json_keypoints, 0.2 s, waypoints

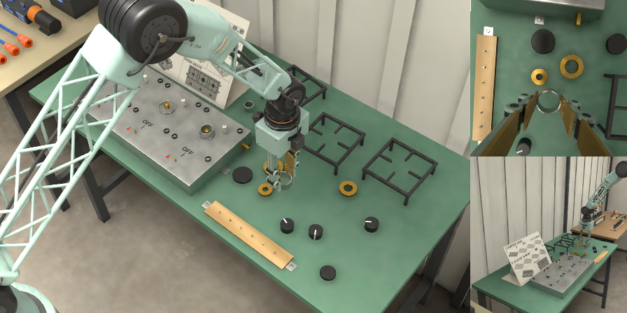R 809 -158 83, 1 0 -100, 100 -2 1, 48. Camera 21 -810 1435, 43 46 -78, 67 -74 -6
{"arm": {"points": [808.5, -157.9, 203.0, 775.1, -157.2, 82.8, 843.3, -158.5, 83.2]}}

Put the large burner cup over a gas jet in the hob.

{"arm": {"points": [809.1, -108.0, 214.1, 779.5, -105.6, 94.2, 838.1, -105.2, 94.1]}}
